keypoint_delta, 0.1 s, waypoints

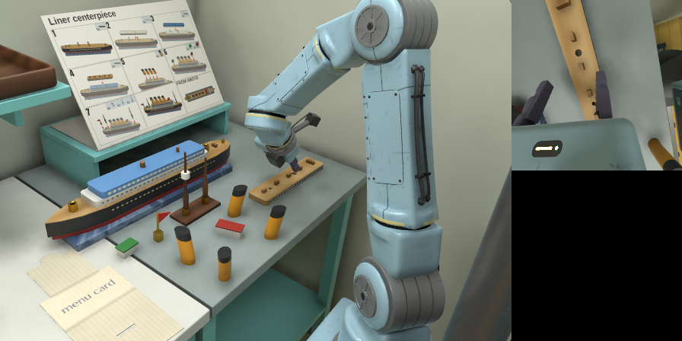R 122 504 919, 40 82 41, 72 0 -70, 69. Camera 571, 3 49 87, 100 -6 0

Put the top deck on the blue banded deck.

R508506497490499503498500512
